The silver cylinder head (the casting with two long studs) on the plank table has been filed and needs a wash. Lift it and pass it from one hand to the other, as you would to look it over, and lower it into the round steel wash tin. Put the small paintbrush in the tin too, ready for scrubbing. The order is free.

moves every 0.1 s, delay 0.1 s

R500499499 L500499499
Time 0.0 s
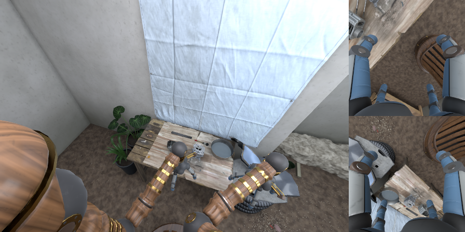C547 R606715318500600500406500534195t500390679i609500679m500609679r391500679e520663262 L505735345500600500594500466195t500610679i610500679m500390679r390500679e447679260

Ri503500499r497500499
Ri513500494r487500494
Ri523500489r477500489
Ri526500486r474500486
Ri523500486r477500486
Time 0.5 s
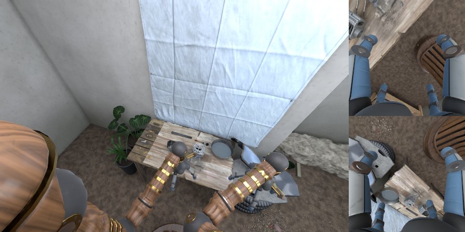C547 R606715318500600500406500534195t500390679i625500672m500609679r375500672e520663262 L505735345500600500594500466195t500610679i610500679m500390679r390500679e447679260

Ri516500488r484500488
hold
hold
R500500500t500501500i502500498r498500498 L501499500t500499500i499500500m500501500r501500500
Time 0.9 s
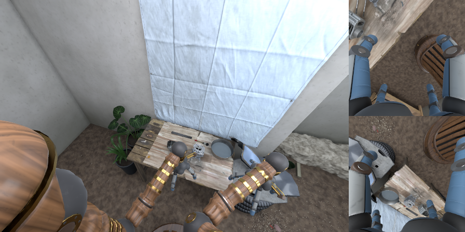C547 R606715318500600500406500534195t500390679i645500658m500609679r355500658e520663262 L505735345500600500594500466195t500610679i610500679m500390679r390500679e447679260

R501499505501503500500t500506500m500494500 L505496506t500494500i494500500m500506500r506500500
R502499512503507500500t500511500m500489500 L509492513t500488500i488500500m500512500r512500500
R503499520504510501500t500512500m500489500 L515488522t500489500i488500500m500512500r512500500
R504498526505513501500t500509500m500489500 L521484529t500491500i489500500m500511500r511500500
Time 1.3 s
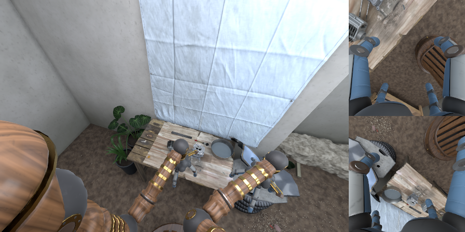C547 R607715323499600503410498543179t500401679i646500658m500599679r354500658e520661267 L510733351500600500594500466178t500599679i599500679m500401679r401500679e451679267

R505497530506515500500t500506500m500489500e496484527 L525481534t500494500i489500500m500511500r511500500
R505497532507516500500t500505500m500489500e495482527 L526480536t500495500i489500500m500511500r511500500
R504496533507517500500t500505500m500489500e497482525 L526479536t500495500i489500500m500511500r511500500
R504496533507517500500t500507500m500489500e498482524 L526478536t500493500i496500500m500504500r504500500
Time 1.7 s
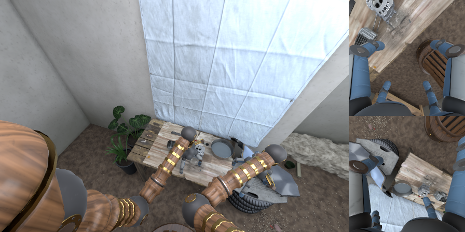C547 R609714338500599512423492563159t500408679i646500657m500587679r354500657e518653278 L521724366499600499594500466158t500592679i586500679m500414679r414500679e461675284

R504497533507517500500t500507500m500489500e498482523 L526479537t500492500i496500500m500504500r504500500
R505497533507517500500t500508500m500489500e499483521 L527479537t500499500i499500500m500501500r501500500
R505496533507516500500t500508500m500489500e500483520 L527479537t500497501i487500500m500513500r513500500
R504496533507516500500t500508500m500489500e500483519 L527479537t500501500i499500500m500501500r501500500
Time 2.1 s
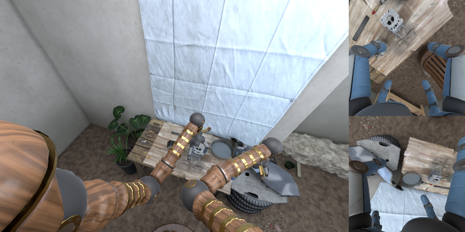C547 R612713351503598520439485578139t500416679i646500657m500576679r354500657e518647286 L531716381499600499594501466150t500587679i583500679m500417679r417500679e469670298

R504497532507517500500t500508500m500488500e500483518 L526478536t500497500i498500500m500502500r502500500
R504497532507517500500t500508500m500488500e501484517 L526478536501499499500t500497499i505500500m500495500r495500500
R504497529506515500500t500508500m500488500e502486515 L526479537
R503497524505512500500t500509500m500487500e502489512 L526479536
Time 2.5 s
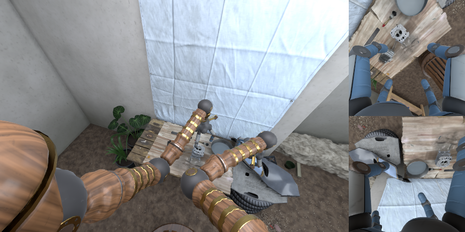C547 R614712366508596528461477589116t500426679i646500657m500562679r354500657e517639293 L543708398499600499594500467144t500583679i581500679m500419679r419500679e480659314

R502498517504509500500t500511500m500487500e502492509 L523481532
R501498511503506500500t500512499m500487497 L519484526
R500498505502503500500t500512500m500487492 L514488518
Rt500512500m500488488 L510491511
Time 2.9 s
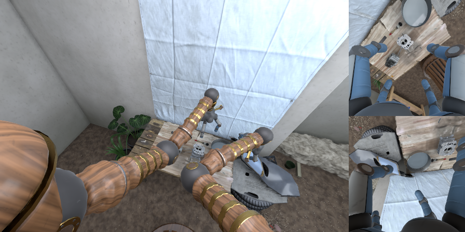C547 R615711373511594531473473592088t500439679i646500657m500547678r354500657e517635297 L552700411499600499594500467145t500583679i582500679m500418679r418500679e490644327

Rt500512500m500489486 L504495505
Rt500512496m500496494
Rt500513491m500496495
Rt500511489
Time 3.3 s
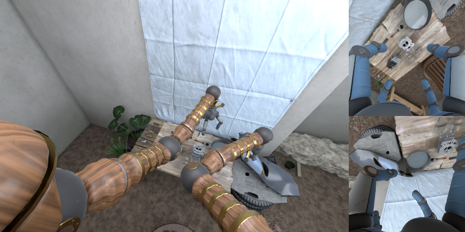C547 R615711374512594532473472592061t500455677i646500657m500535665r354500657e517635297 L554699414500600500594500467145t500583679i582500679m500418679r418500679e492640331

Rt500510488
Rt500508496i498500502m500493496r502500502
R500499498t500499501i501500500m500499500r499500500 L500498498
Rt500500499
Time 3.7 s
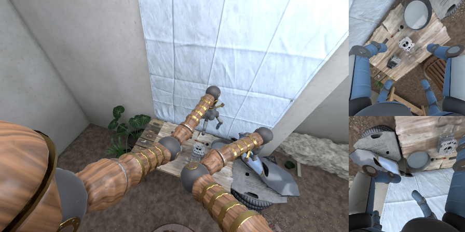C547 R615711374512594532473472592043t500467667i645500658m500530661r355500658e517635297 L554699414500600500594500467145t500583679i582500679m500418679r418500679e492640330

R500499498t500501497m500501501
Rt500506496i497500503m500492495r503500503 L499499498
Rt500499500i500500499m500501500r500500499
Rt500499499i501500499r499500499
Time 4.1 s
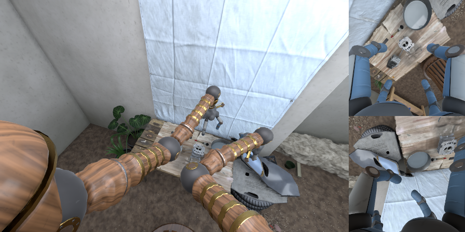C547 R615711373512594532473472592039t500469664i644500659m500527660r356500659e517635297 L554699413500600500594500467145t500583679i582500679m500418679r418500679e492641330

Rt500498499i502500498r498500498
L500500499
L500502499
Re501503503 L500504498e501502503
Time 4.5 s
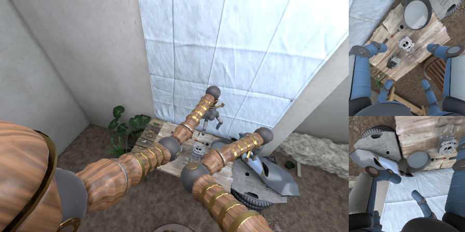C547 R615711373512594532473472592045t500467663i646500657m500532662r354500657e517635297 L554699414500600500594500467145t500583679i582500679m500418679r418500679e492640330

L499506498e501506503
R499498499e501505504 L499508499e502506503
Re501505504 L500508499e502505503
Re501506504 L500510498e502507503
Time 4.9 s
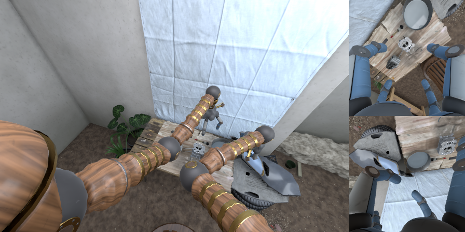C547 R615707373512594532473472592045t500467663i646500657m500532662r354500657e517634298 L554699414500600500594500467145t500583679i582500679m500418679r418500679e492640330

Re501508505 L499511499e502509503
Re501508505 L499512499e502510503
R500499499e501509506 L500514499e501512503
Re501510506 L500516499e501513503
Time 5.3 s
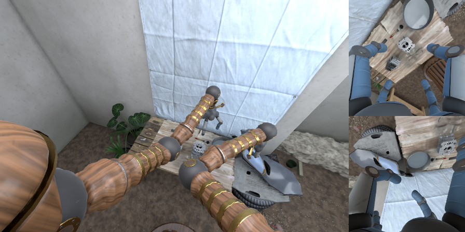C547 R615701373512594532473472592045t500467663i646500657m500532662r354500657e516631299 L554699414500600500594500467145t500583679i582500679m500418679r418500679e492640330

Re501511506 L499517499e502514503
Re501510506 L500517498e502515502
Re501511507 L500518498e502516502
Re501512507 L500519499e501517503
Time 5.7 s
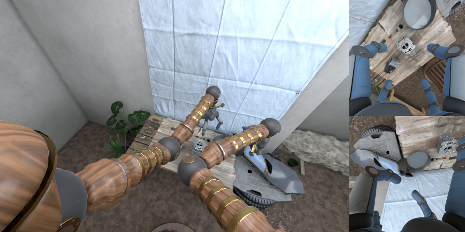C547 R615692373512594532473472592045t500467663i646500657m500532662r354500657e514628301 L554699413500600500594500467145t500583679i582500679m500418679r418500679e492641330

Re501512507 L499520499e501517503
Re501512507 L499520499e501517503
Re501512507 L500521499e502517502
Re501512507 L500521499e502518502
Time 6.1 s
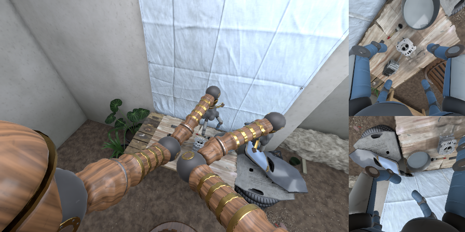C547 R615684373512594532473472592045t500467663i646500657m500532662r354500657e514624303 L554699414500600500594500467145t500583679i582500679m500418679r418500679e492639330

R500498499e502512507 L500521498e501518502
Re502512507 L499522498e501518502
Re502511507 L499522499e501517502
Re502511507 L500521499e501517503
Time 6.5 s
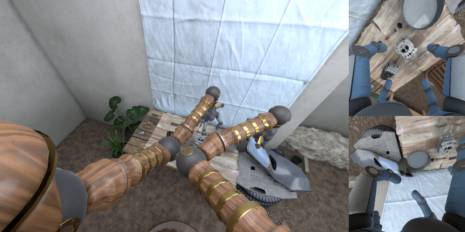C547 R615673374512594532473472592045t500467663i646500657m500532662r354500657e513620306 L554700414500600500594500467145t500583679i582500679m500418679r418500679e492641330

Re502511507 L500521499e501517503
Re502511507 L500521499e502518502
Re502511507 L500520499e502518502
Re503512507 L500519498e501518502
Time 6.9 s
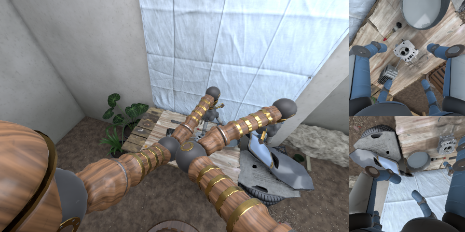C547 R615663374512594532473472592045t500467663i646500657m500532662r354500657e513616309 L555700414500600500594500467145t500583679i582500679m500418679r418500679e492640330

Re503511507 L499518499e501518502
R500500499e503510507 L499517499e501518503
Re503510507 L500516499e501517503
Re503509506 L500515499e502515503
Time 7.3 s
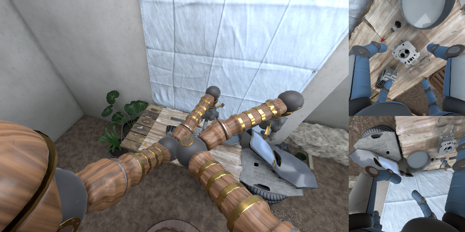C547 R615654374512594532473472592045t500467663i646500657m500532662r354500657e513611311 L554699414500600500594500467145t500583679i582500679m500418679r418500679e492640331

Re503508505 L500514499e502512502
Re503507504 L500513499e501510502
Re503506504 L500512499e501509502
Re503506504 L499511499e501508502
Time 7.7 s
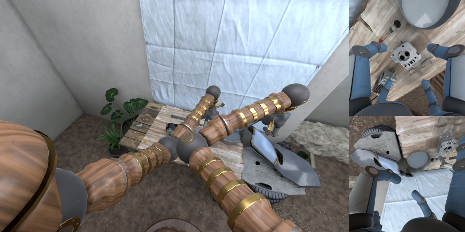C547 R615648374512594532473472592045t500467663i646500657m500532662r354500657e513608313 L554699414500600500594500467145t500583679i582500679m500418679r418500679e492640331

R500500499e503505503 L500509499e501506502
Re502504503 L500507499e501504502
L500505499e501503502
L500504499e501501502
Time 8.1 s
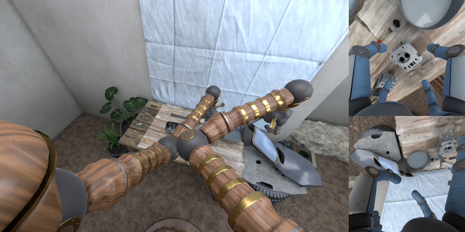C547 R615644374512594532473472592045t500467663i646500657m500532662r354500657e513606313 L554699414500600500594500467145t500583679i582500679m500418679r418500679e492640331

Le501499502
L499500499
hold
hold
hold
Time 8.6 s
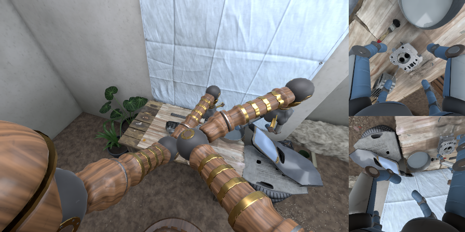C547 R615643374512594532473472592045t500467663i646500657m500532662r354500657e514605314 L554699414500600500594500467145t500583679i582500679m500418679r418500679e492640331

L500508499t500493500i496500500m500504500r504500500
L499516500
L499521500i496500500m500504500r504500500
L499523501501500499500t500502500i499500500m500501500r501500500
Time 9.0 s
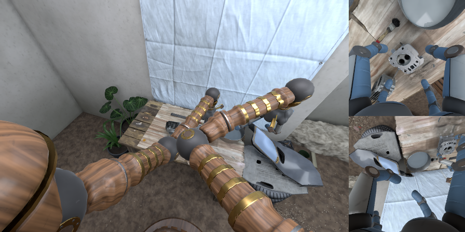C547 R615643374512594532473472592045t500467663i646500657m500532662r354500657e514605314 L554705414500600500594500467135t500576679i579500679m500421679r421500679e492640331

L499522500t500496500i489500500m500511500r511500500
L499519500t500502500i498500500m500502500r502500500
L500518499t500497500i494500500m500506500r506500500
L500518499t500501500i503500500m500497500r497500500
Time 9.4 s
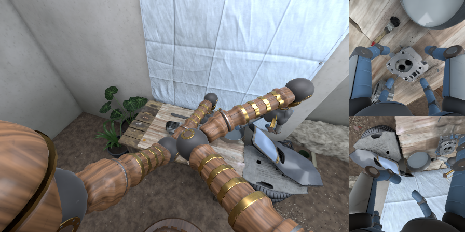C547 R615643374512594532473472592045t500467663i646500657m500532662r354500657e514605314 L554714415500600500594500466130t500576679i573500679m500427679r427500679e492641330

L499515499
L499511499
L499506498
hold
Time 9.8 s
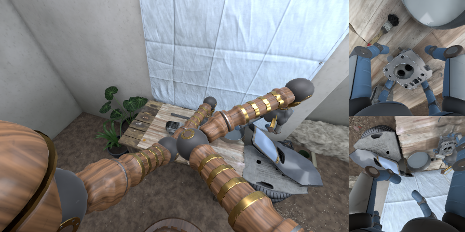C547 R615643374512594532473472592045t500467663i646500657m500532662r354500657e514605314 L554720415500600500594500466132t500576679i575500679m500425679r425500679e492641330

L500499499
hold
hold
Lt500497500i498500500m500502500r502500500
Lt500492500i492500500m500508500r508500500
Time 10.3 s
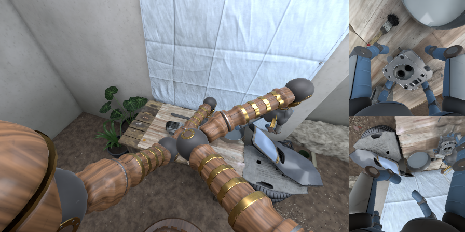C547 R615643374512594532473472592045t500467663i646500657m500532662r354500657e514605314 L554720415500600500594500466132t500576679i575500679m500425679r425500679e492641330

Lt500488500i488500500m500512500r512500500
Lt500488500i488500500m500512500r512500500
Lt500488500i488500500m500512500r512500500
Lt500488500i488500500m500512500r512500500
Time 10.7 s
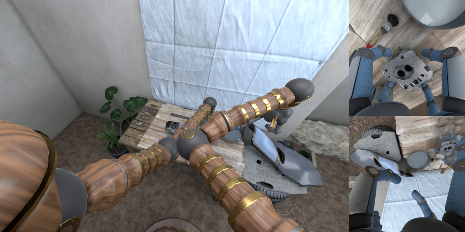C547 R615643374512594532473472592045t500467663i646500657m500532662r354500657e514605314 L554720415500600500594500466105t500562679i563500679m500437679r437500679e492641330

Lt500488500i487500500m500513500r513500500
Lt500488500i487500500m499513500r500500499
Lt500499499i498500499m498502499r503500498
Lt500490496i487500495m498515495r518500495
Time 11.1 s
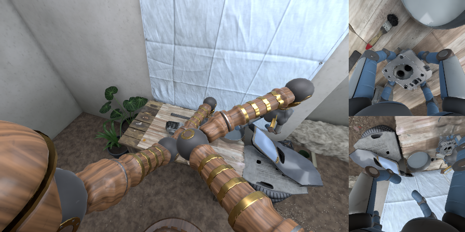C547 R615643374512594532473472592045t500467663i646500657m500532662r354500657e514605314 L554720415501600500594499466090t500554680i552500680m501445680r439499679e492641330

Lt500480493i474501490m499530489r535501490
Lt500473490i464501485m499539484r544501485
Lr542501485
Lm497537485
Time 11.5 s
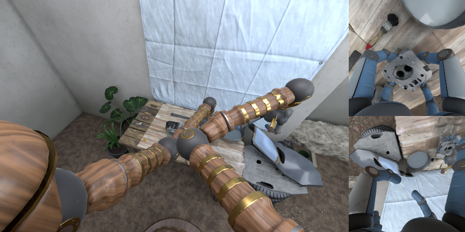C547 R615643374512594532473472592045t500467663i646500657m500532662r354500657e514605314 L554720415501600500594499466085t500552678i551500678m503447678r442499678e492641330

Lm496536486
Lm495536486
hold
L500497498r541503486
L500490499
L500480499
L500468500
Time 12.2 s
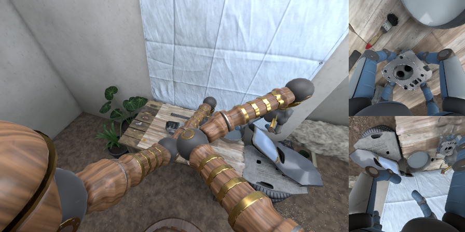C547 R615643373512594532473472592045t500467663i646500657m500532662r354500657e513605314 L554718414501600500594499466085t500552678i551500678m502447678r442499679e492641330

L499458499500500499500
L499451499i466499486m494536486r541502485
R499499499 L497449498501500499500
R496499505 L489455493503501497500
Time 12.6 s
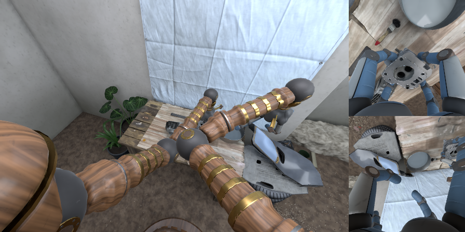C547 R615643374512594532473472592045t500467663i646500657m500532662r354500657e513605314 L553698414503600501594498466086t500552678i550500678m501447678r442502679e490643329

R491498511499500500500 L480462486504502495500r540499486
R486497517498500501500 L472474481505503492500
R481496524498500502500 L467484479507504490500
R478496530498500502500e500487505 L463492476508504489500
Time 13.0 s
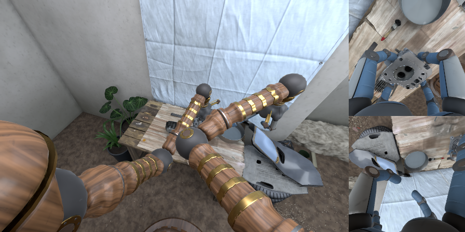C547 R609643382510595529473474593045t500467663i646500657m500532662r354500657e513603314 L543687407515598510592489462086t500552678i549500678m501447678r442502679e479656318

R474496536498499502500e501485506 L462494474509504488500
R471496539498499503500e504485507 L460494472509505487500i467501487r540498486
R470495540498499503500e507485508 L460494472509505487500
R470495540497499502500e509483509 L461494474508504488500
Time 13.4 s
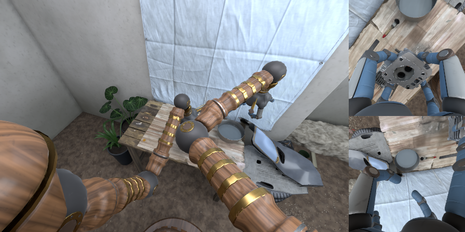C547 R599642397506596526474477594045t500467663i646500657m500532662r354500657e513598316 L528685397533592520586479454086t500552678i549500678m501447678r442502679e467668303

R470495541498500502500e511482510 L466495477507504489500i468501487r541497486
R471496541498500503500e516483511 L473496481506503491500
R471496541498499504500e521481513 L481497486505502494500
R472496540498499503500e525480514 L489497492503502496500
